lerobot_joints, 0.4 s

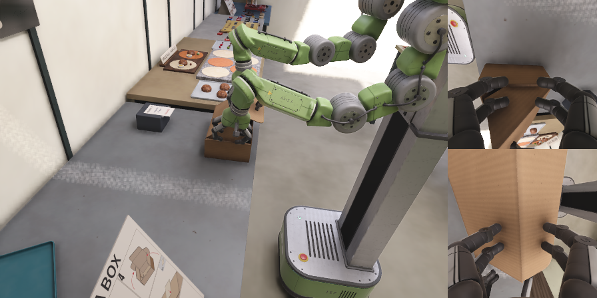R joints -24 13 62 30 68 -151 -92, 508 13 182, -17 0 -99, -99 -1 17, 67, tips 19 -41 142, 18 41 143, -18 41 143, -18 -41 142. L joints 3 -7 53 62 58 -119 -133, 555 152 119, 19 -29 -94, 98 13 16, 41, tips 19 29 131, 18 -29 131, -18 -29 130, -18 29 130. Torso joints 752. Base. Camera 490 1027 697, 7 -81 -58, -99 -14 7
{"right_j1.pos": -24.1, "right_j2.pos": 12.8, "right_j3.pos": 62.1, "right_j4.pos": 30.4, "right_j5.pos": 67.5, "right_j6.pos": -151.5, "right_j7.pos": -91.9, "right_grip.pos": 53, "right_thumb_x.pos": 19.0, "right_thumb_y.pos": -41.2, "right_thumb_z.pos": 142.4, "right_index_x.pos": 18.4, "right_index_y.pos": 41.4, "right_index_z.pos": 142.6, "right_middle_x.pos": -18.4, "right_middle_y.pos": 40.8, "right_middle_z.pos": 142.6, "right_ring_x.pos": -18.4, "right_ring_y.pos": -41.3, "right_ring_z.pos": 142.5, "left_j1.pos": 3.5, "left_j2.pos": -7.3, "left_j3.pos": 52.9, "left_j4.pos": 61.8, "left_j5.pos": 58.0, "left_j6.pos": -119.1, "left_j7.pos": -133.2, "left_grip.pos": 33, "left_thumb_x.pos": 18.9, "left_thumb_y.pos": 28.6, "left_thumb_z.pos": 130.9, "left_index_x.pos": 18.4, "left_index_y.pos": -28.6, "left_index_z.pos": 130.9, "left_middle_x.pos": -18.4, "left_middle_y.pos": -28.7, "left_middle_z.pos": 130.5, "left_ring_x.pos": -18.4, "left_ring_y.pos": 29.1, "left_ring_z.pos": 130.4, "t1.pos": 752.2, "forward.pos": 0.0, "left.pos": 0.0, "turn_left.pos": 0.0}

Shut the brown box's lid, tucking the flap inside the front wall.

{"right_j1.pos": -24.1, "right_j2.pos": 12.8, "right_j3.pos": 62.2, "right_j4.pos": 30.3, "right_j5.pos": 67.6, "right_j6.pos": -151.5, "right_j7.pos": -91.8, "right_grip.pos": 53, "right_thumb_x.pos": 19.0, "right_thumb_y.pos": -41.5, "right_thumb_z.pos": 142.4, "right_index_x.pos": 18.4, "right_index_y.pos": 41.1, "right_index_z.pos": 142.4, "right_middle_x.pos": -18.4, "right_middle_y.pos": 40.7, "right_middle_z.pos": 142.7, "right_ring_x.pos": -18.4, "right_ring_y.pos": -39.3, "right_ring_z.pos": 142.5, "left_j1.pos": 3.5, "left_j2.pos": -4.1, "left_j3.pos": 49.1, "left_j4.pos": 56.7, "left_j5.pos": 56.6, "left_j6.pos": -114.8, "left_j7.pos": -128.4, "left_grip.pos": 33, "left_thumb_x.pos": 18.9, "left_thumb_y.pos": 28.2, "left_thumb_z.pos": 130.6, "left_index_x.pos": 18.4, "left_index_y.pos": -28.2, "left_index_z.pos": 130.8, "left_middle_x.pos": -18.4, "left_middle_y.pos": -28.2, "left_middle_z.pos": 130.5, "left_ring_x.pos": -18.4, "left_ring_y.pos": 28.3, "left_ring_z.pos": 130.3, "t1.pos": 752.2, "forward.pos": 0.1, "left.pos": 0.1, "turn_left.pos": 0.0}
